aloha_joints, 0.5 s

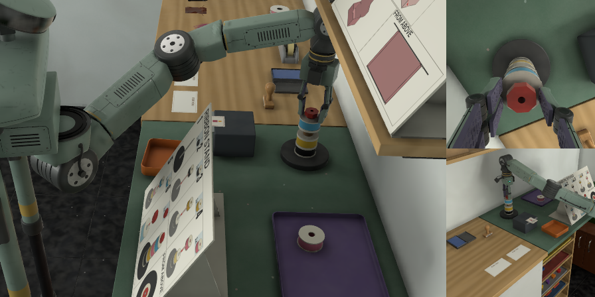R joints -39 117 93 51 67 104 -68, 843 121 151, 0 0 -100, -80 59 0, 45. Torso joints 619. Base. Camera 339 -1027 910, 19 79 -59, 98 -19 5
[-0.676, 2.034, 1.628, 0.887, 1.167, 1.815, -1.183, 0.38, 0.619, 0.000, 0.000, 0.000]

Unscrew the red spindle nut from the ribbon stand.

[-0.675, 1.991, 1.537, 0.884, 1.253, 1.858, -0.028, 0.38, 0.619, 0.000, 0.000, 0.000]
